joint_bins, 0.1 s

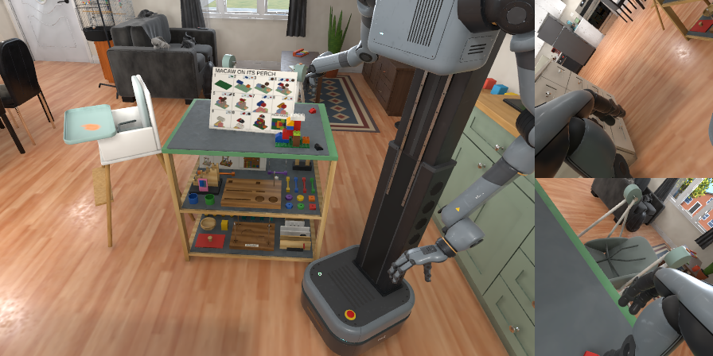R joints -35 22 58 60 29 -33 24, -130 -766 921, -1 0 -100, -11 -99 0, 59, tips 17 9 123, 27 85 124, 6 85 125, -13 40 67. L joints -28 23 -45 55 42 29 -40, 112 260 684, 20 14 -97, -85 52 -9, 96, tips 17 13 122, 29 -106 123, 6 -107 125, -18 -107 121. Torso joints 919. Base. Camera 822 603 1520, -37 -72 -59, -90 44 2

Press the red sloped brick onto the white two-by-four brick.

131 128 126 118 131 137 124 159 128 128 128 128 128 128 128 128 128 128 128 128 128 128 128 128 128 128 128 255 128 128 128 128 128 128 128 128 128 128 128 128 128 128 128 128
